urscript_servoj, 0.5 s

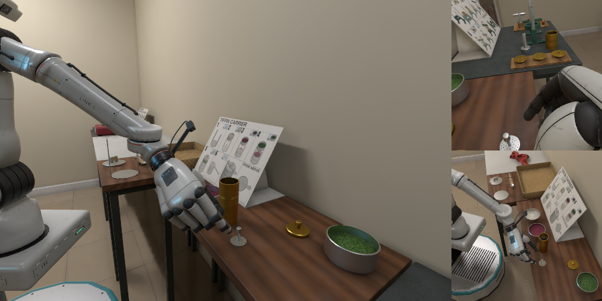R joints 1 3 123 -86 34 147, 680 -99 852, 65 13 -75, 19 -98 -1, 34, tips 21 28 177, 21 105 178, 9 62 105, -14 57 94, -30 55 84. Torso joints 306. Camera 668 -581 1145, 3 97 -24, 100 -3 3
servoj([0.0125, 0.0519, 2.1526, -1.5009, 0.5913, 2.5695])
rq_move(191)
set_thumb([0.021, 0.028, 0.177])
set_index([0.021, 0.105, 0.178])
set_middle([0.009, 0.062, 0.105])
set_ring([-0.014, 0.057, 0.094])
set_little([-0.030, 0.055, 0.084])
set_torso([0.306])

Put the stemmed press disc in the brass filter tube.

servoj([0.0149, 0.0908, 2.1328, -1.5524, 0.5953, 2.6229])
rq_move(190)
